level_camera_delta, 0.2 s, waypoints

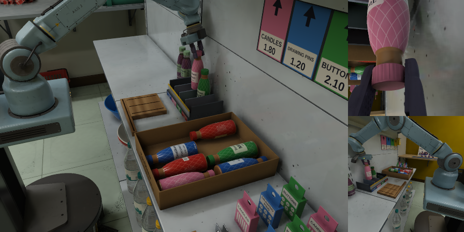R 112 419 1133, 29 92 -27, 71 -1 71, 31. Camera 641, 0 54 84, 100 1 0

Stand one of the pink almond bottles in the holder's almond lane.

R501528500500500500491
